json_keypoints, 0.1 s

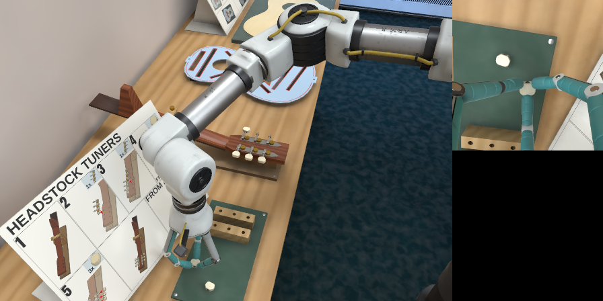R 511 88 897, 0 0 -100, 96 -27 0, 13, tips 0 -13 198, 11 6 199, -12 6 199. Base. Camera 274 485 1668, 28 -67 -69, -92 -38 0
{"arm": {"points": [510.5, 87.9, 1016.5, 495.2, 92.7, 896.5, 526.7, 83.9, 896.6], "thumb": [0.0, -12.5, 198.5], "index": [10.9, 6.2, 199.1], "middle": [-11.6, 6.5, 199.1]}, "base": [0.0, 0.0, 0.000]}

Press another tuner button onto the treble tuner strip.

{"arm": {"points": [511.8, 22.3, 1052.2, 502.1, 25.5, 932.3, 521.2, 19.7, 932.2], "thumb": [0.0, -1.7, 194.9], "index": [-4.1, -2.2, 193.4], "middle": [3.8, -2.0, 193.3]}, "base": [0.0, -0.1, 0.000]}
